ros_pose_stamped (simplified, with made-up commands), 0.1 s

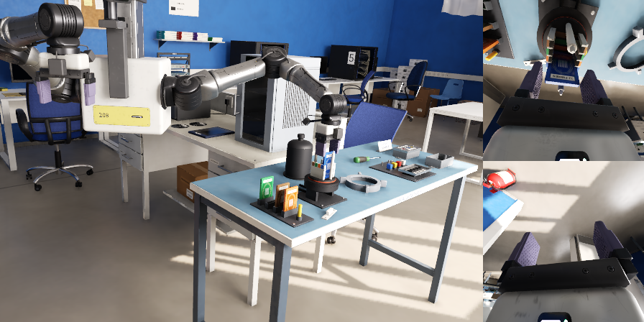R 590 31 418, 0 0 -100, 0 100 0, 94. L 114 763 192, 0 0 -100, -64 76 0, 66. Base. Camera 1516 450 575, -95 0 -30, -2 100 5
right_pose: {position: {x: 0.5905, y: 0.0314, z: 0.4181}, orientation: {x: 0.000, y: 1.000, z: 0.000, w: 0.000}}
right_gripper: {position: 0.0940}
left_pose: {position: {x: 0.1143, y: 0.7632, z: 0.1916}, orientation: {x: 0.343, y: -0.939, z: 0.000, w: 0.001}}
left_gripper: {position: 0.0661}
base: {forward: 0.0000, left: 0.0000, turn_left: 0.000}

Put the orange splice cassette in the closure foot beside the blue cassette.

right_pose: {position: {x: 0.5901, y: 0.0314, z: 0.4178}, orientation: {x: 0.000, y: 1.000, z: 0.000, w: 0.000}}
left_pose: {position: {x: 0.1176, y: 0.7601, z: 0.2236}, orientation: {x: 0.343, y: -0.939, z: 0.000, w: 0.001}}
left_gripper: {position: 0.0721}
base: {forward: 0.0000, left: -0.0001, turn_left: 0.000}
